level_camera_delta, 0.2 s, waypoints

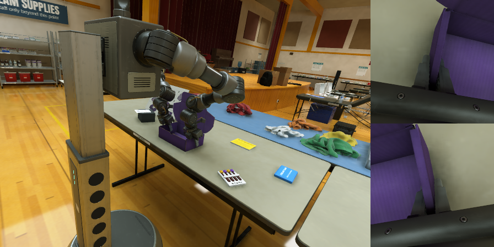R 116 491 1041, 31 89 32, 71 0 -70, 9. L -54 479 1209, 34 88 34, 71 -1 -70, 10. Base. Camera 1319, 4 33 94, 99 -11 0

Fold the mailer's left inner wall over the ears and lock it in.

R502506500502500498499 L500522502500499501497 B500500500
